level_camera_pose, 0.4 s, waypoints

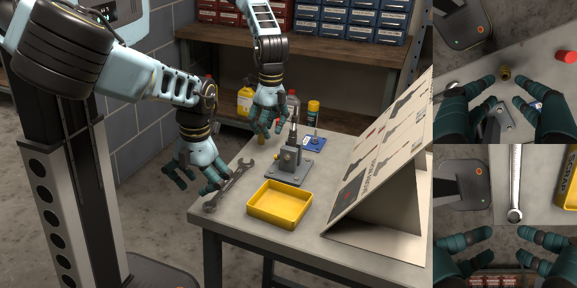R -45 519 690, 0 100 0, 89 0 -46, 29, tips 19 -23 109, 19 23 109, -19 23 109, -19 -23 109. L 131 522 962, 0 100 0, 76 0 64, 28, tips 18 22 132, 19 -22 131, -19 -20 131, -19 19 131. Base. Camera 575, -1 51 86, 100 1 0
R489630422500600500589500454029t500500500i500500500m500500500r500500500 L533631491500600500576500564028t500500500i500500500m500500500r500500500 B500500500

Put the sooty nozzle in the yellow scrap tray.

Rt500499500i500501500m500501499 L540592473500600500576500564028m500499500r500501500
